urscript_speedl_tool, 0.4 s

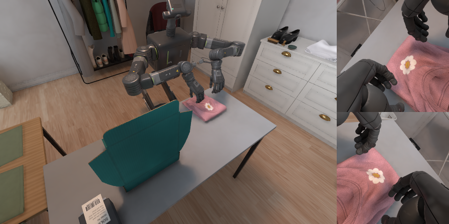R 166 675 802, -6 99 9, 83 10 -54, 37, tips 15 21 124, 21 73 125, 4 72 125, -13 73 121, -28 75 109. L 290 674 890, -6 99 9, -19 -10 98, 36, tips 15 -21 124, 21 -72 125, 4 -73 125, -12 -73 121, -28 -75 109. Base. Camera 782, -1 71 71, 100 1 0

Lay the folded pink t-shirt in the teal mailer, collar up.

speedl(in_tool([-0.051, 0.145, 0.009, -0.03, 0.00, 0.09]), a=5) # right
rq_move(157) # right
set_thumb([0.000, 0.000, 0.000]) # right
set_index([0.000, 0.000, 0.000]) # right
set_middle([0.000, 0.000, 0.000]) # right
set_ring([0.000, 0.000, 0.000]) # right
set_little([0.000, 0.000, 0.000]) # right
speedl(in_tool([-0.061, -0.139, 0.009, 0.03, 0.00, -0.09]), a=5) # left
rq_move(159) # left
set_thumb([0.000, 0.000, 0.000]) # left
set_index([0.000, 0.000, 0.000]) # left
set_middle([0.000, 0.000, 0.000]) # left
set_ring([0.000, 0.000, 0.000]) # left
set_little([0.000, 0.000, 0.000]) # left
set_base([0.000, 0.000, 0.000])
